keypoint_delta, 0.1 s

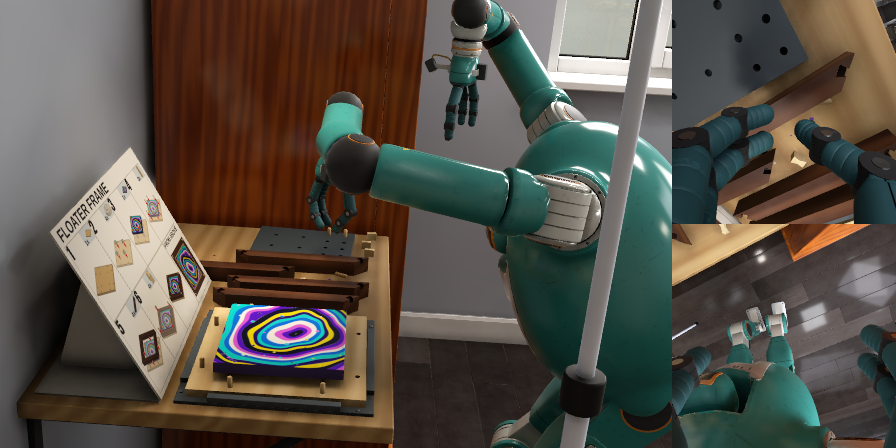R 276 453 1749, 0 100 0, 41 0 91, 113, tips 0 -65 145, 12 64 147, -12 65 146. L 22 633 1624, -6 100 4, 77 7 -63, 15, tips 0 17 146, 12 -16 146, -12 -15 147. Base. Camera 736, 2 36 93, 100 -5 0

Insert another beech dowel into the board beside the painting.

R500500500503500504499500496t500500500i500499500m500500500 L495501563502499499512501497t500500499i500500500m500501500 B500500500
